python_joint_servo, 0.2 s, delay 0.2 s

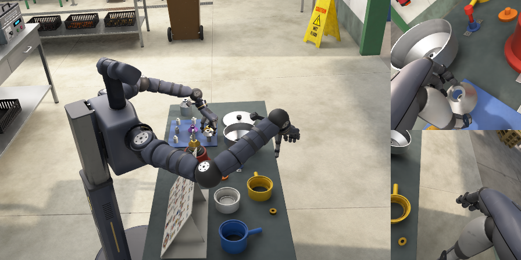R joints 109 75 -86 78 107 -79 -25, 537 -480 364, 0 0 -100, 87 50 0, 96, tips 15 -12 123, 21 106 124, 4 106 125, -13 107 122, -28 104 102. L joints 74 44 -94 74 122 -50 -43, 569 173 58, -22 -14 -96, -49 87 -2, 38, tips 15 -9 125, 15 -80 126, 6 -43 68, -10 -41 61, -21 -40 55. Torso joints 634. Base. Camera -337 -1480 1336, 37 74 -55, 87 -49 -7
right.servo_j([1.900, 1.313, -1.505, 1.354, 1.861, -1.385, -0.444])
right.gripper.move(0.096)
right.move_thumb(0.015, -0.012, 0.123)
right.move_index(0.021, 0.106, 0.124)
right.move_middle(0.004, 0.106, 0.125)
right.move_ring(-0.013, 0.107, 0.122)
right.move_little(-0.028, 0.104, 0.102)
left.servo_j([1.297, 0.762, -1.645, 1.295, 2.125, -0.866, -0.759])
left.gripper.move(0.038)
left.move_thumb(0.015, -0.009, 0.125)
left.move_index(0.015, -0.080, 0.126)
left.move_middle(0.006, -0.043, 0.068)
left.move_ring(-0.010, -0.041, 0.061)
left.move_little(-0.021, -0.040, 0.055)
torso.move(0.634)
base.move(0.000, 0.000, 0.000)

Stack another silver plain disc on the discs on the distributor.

right.servo_j([1.899, 1.314, -1.505, 1.357, 1.861, -1.383, -0.443])
left.servo_j([1.480, 0.840, -1.691, 1.531, 2.077, -0.886, -0.529])
left.gripper.move(0.023)
left.move_thumb(0.015, -0.012, 0.125)
left.move_index(0.015, -0.077, 0.125)
